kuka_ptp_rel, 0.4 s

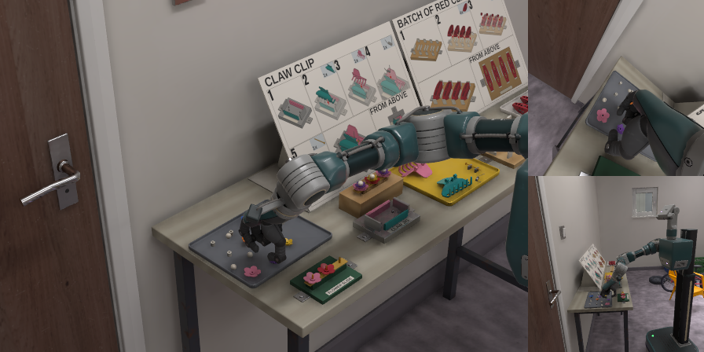R joints 71 9 -80 89 38 -95 86, 564 100 42, -8 1 -100, 97 -21 -8, 17, tips 17 24 107, 17 69 108, 7 43 74, -10 40 66, -21 39 60. Torso joints 628. Camera -207 1178 1056, 49 -69 -53, -82 -57 -2

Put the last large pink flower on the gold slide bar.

PTP_REL {A1 -1.81, A2 -2.07, A3 -0.24, A4 -4.75, A5 -1.88, A6 1.39, A7 2.39}
GRIP(16.9)
